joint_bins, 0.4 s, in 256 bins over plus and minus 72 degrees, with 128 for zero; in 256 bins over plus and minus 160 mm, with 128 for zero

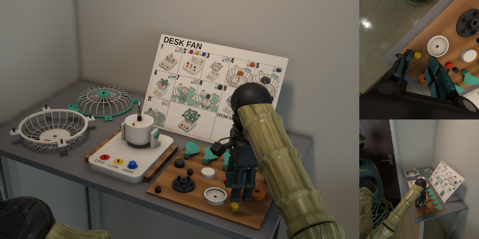R joints 105 96 95 125 -79 -107 97, 462 -545 889, -1 1 -100, 92 39 0, 43. Torso joints 430. Camera -397 -619 1543, 84 22 -49, 28 -96 4

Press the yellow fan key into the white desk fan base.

128 129 127 127 127 129 124 98 128
